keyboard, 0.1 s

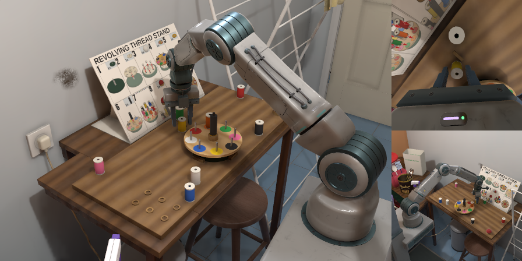R -45 746 1210, 1 100 0, 98 -1 21, 42. Camera 1580, 0 54 84, 100 0 0

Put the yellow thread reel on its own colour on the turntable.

> f1
